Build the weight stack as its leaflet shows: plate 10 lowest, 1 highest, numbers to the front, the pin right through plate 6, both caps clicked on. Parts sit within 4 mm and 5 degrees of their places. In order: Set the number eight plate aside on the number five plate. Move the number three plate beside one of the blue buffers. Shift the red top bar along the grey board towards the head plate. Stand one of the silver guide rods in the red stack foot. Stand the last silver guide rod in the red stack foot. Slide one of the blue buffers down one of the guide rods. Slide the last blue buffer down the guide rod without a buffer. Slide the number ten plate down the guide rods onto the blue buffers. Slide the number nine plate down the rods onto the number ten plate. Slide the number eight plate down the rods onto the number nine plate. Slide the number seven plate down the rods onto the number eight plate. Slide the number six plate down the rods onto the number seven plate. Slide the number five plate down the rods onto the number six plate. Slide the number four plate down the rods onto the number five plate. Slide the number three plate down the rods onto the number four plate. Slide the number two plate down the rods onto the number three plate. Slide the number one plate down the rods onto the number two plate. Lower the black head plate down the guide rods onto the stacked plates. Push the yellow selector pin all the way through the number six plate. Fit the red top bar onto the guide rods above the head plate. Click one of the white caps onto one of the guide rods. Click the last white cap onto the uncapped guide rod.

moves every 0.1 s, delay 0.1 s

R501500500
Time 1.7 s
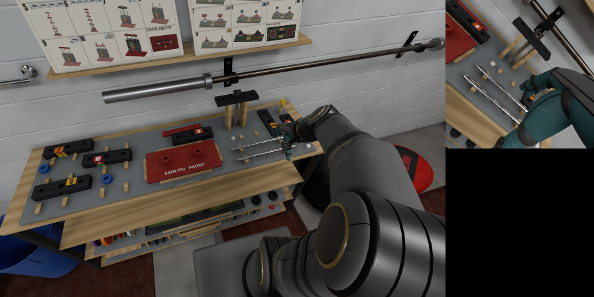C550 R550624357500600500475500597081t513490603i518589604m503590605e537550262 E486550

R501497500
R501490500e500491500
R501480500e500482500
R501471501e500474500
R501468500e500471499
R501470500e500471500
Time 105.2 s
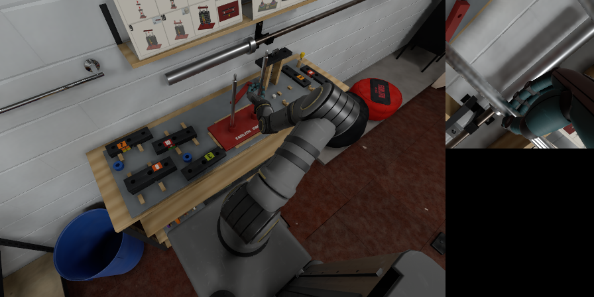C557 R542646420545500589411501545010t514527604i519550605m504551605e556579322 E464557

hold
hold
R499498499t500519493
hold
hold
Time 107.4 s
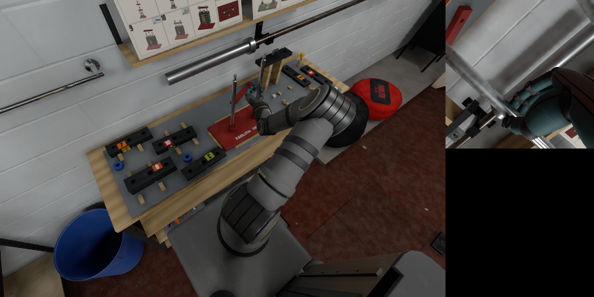C557 R541649420545500589411501545010t514527604i519550605m504551605e556581324 E464557

R501510496
R500512497
R500512498
R500512499
R500509499
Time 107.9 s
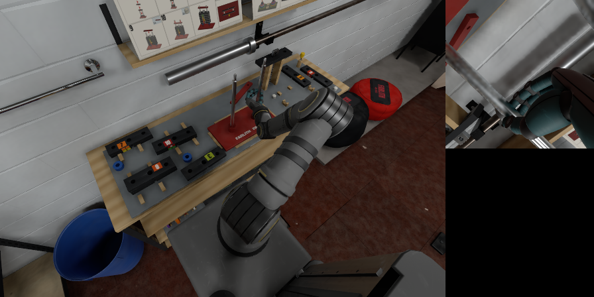C557 R541654419545500589411501545010t514527604i519550606m504551605e557584325 E464557

R499506499
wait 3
Rt500514496i498489496m500496499
R500501499t500505499i499496499m500499500
Rt500499500i500501500m500501500
Rt501499500i501501500
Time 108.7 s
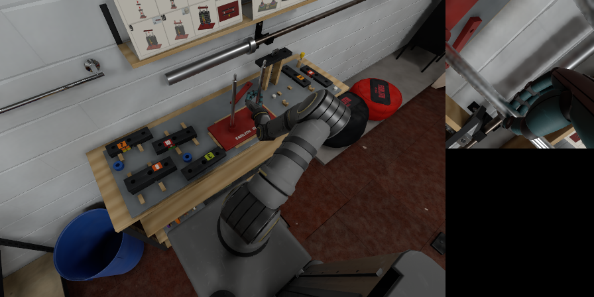C557 R541656419545500589411501545011t512526605i518550606m504551605e557586326 E464557

Rt501499500i501502500m500502500
Rt501498500i501502500m500503500
Rt500495500i500507500m500506500
Rt500490500i500511500m500511500
Ri499510500m500509500
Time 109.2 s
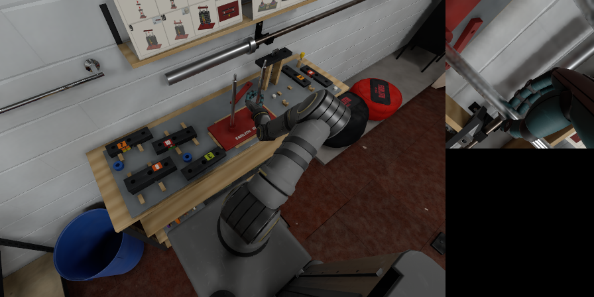C557 R541657419545500589411501545021t513522605i519556606m504556605e557586326 E464557

hold
Rt500498500
hold
hold
hold
hold
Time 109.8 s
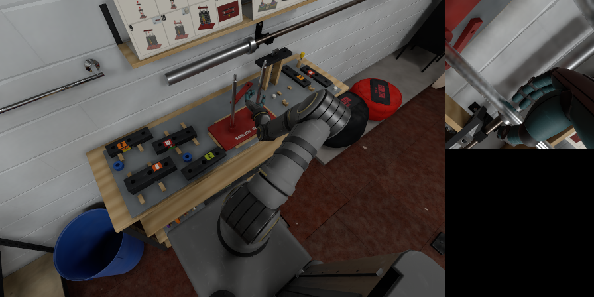C557 R541657419545500589411501545036t513515605i518564606m504563605e557586326 E464557

hold
E509500
E533500
E566500
E597500
E614500
E610500
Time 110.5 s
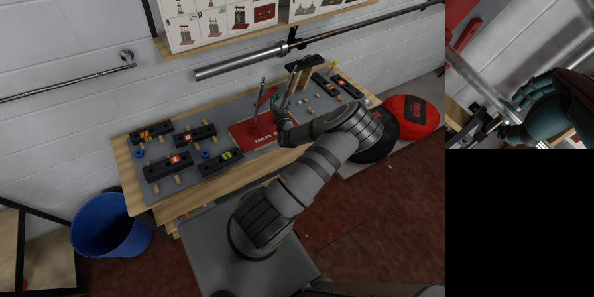C557 R578657408562500579421501562036t513515605i518564606m504563605e574586314 E476557

E585500
hold
hold
hold
hold
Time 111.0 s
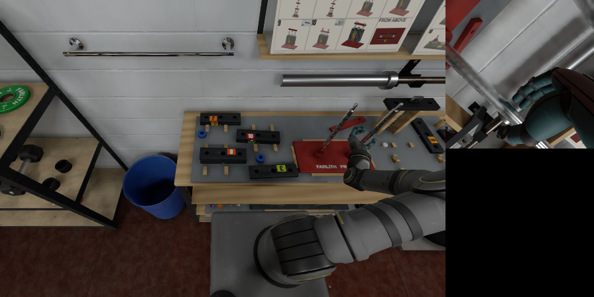C557 R641657363588500547453501588036t513515605i518564606m504563605e600586279 E500557

hold
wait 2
R490499495
R480499490499500500500e499494492
R471500482495499504500e494484489
R467501477491498508500
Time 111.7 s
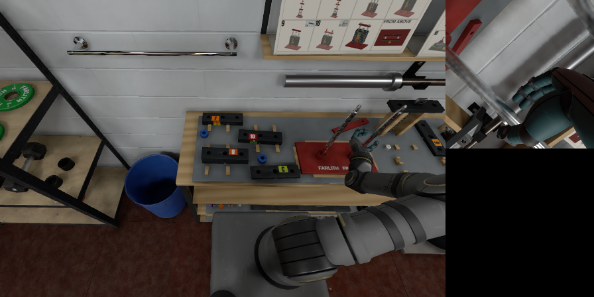C557 R641657362588500547453501588036t513515605i518564606m504563605e600586277 E500557

R464503473487498512500
R463505472484498515500
R462507475482498516500
R461507480480498517500
R461507487480498518500
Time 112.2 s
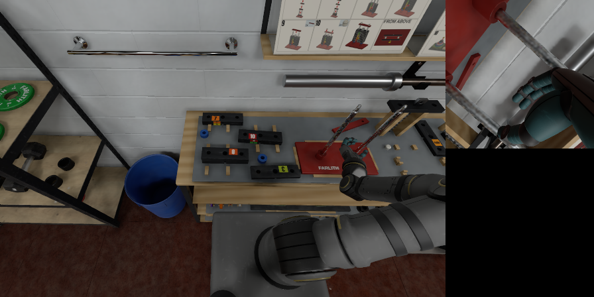C557 R627659352586521547450509586036t513515605i518564606m504563605e594573273 E500557

R461506492480498518500
R462505496480498518500e471474501
R463504499480498518500e474478501
R465503501481499518500
R465503503481498519500
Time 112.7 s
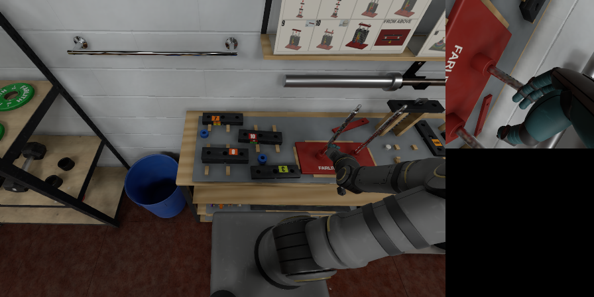C557 R612662348576552540445519581036t513515605i518564606m504563605e583562273 E500557

R466503504481498519500
R467503505481498519500
R468502506481497519500
R468503507481497519500
R469502508482496519500
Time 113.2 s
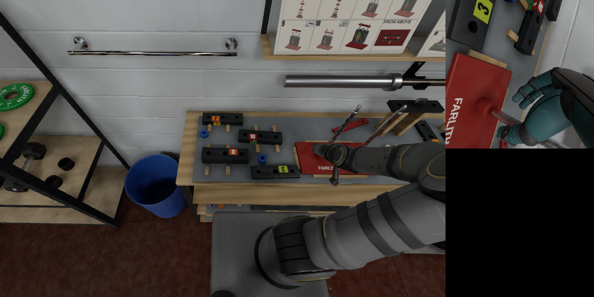C557 R598665349559577525437524574036t513515605i518564606m504563605e578559273 E500557

R469503508482496519500
R469503508482496519500
R469504508482496520500
R469504509482495519500
R469504510482495520500
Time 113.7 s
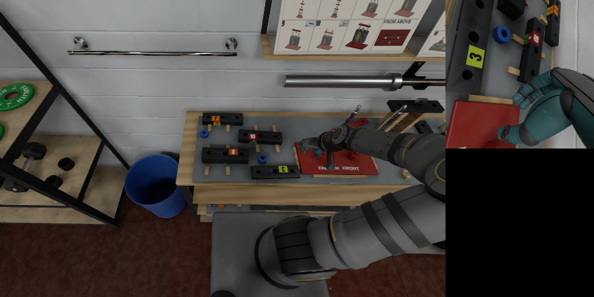C557 R585667351536593506428524565036t513515605i518564606m504563605e586565275 E500557

R469504511482494519500
R469505511482494519500
R468505512482494519500
R467506513482494519500
R467507514482495518500
